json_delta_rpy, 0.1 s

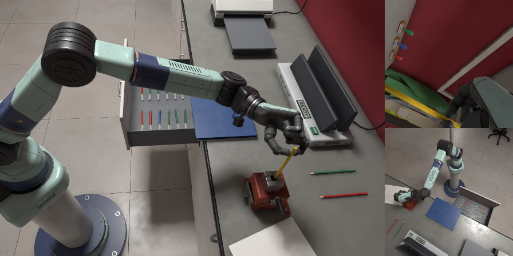R 413 -651 536, -71 -70 -2, 69 -71 12, 0, tips 18 35 106, 19 53 108, 6 45 64, -10 42 57, -22 41 52. Camera 9 -635 1044, 49 33 -81, 63 -78 7

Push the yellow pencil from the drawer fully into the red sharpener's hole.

{"arm": {"position": {"x": -0.2, "y": 0.5, "z": -1.5}}}
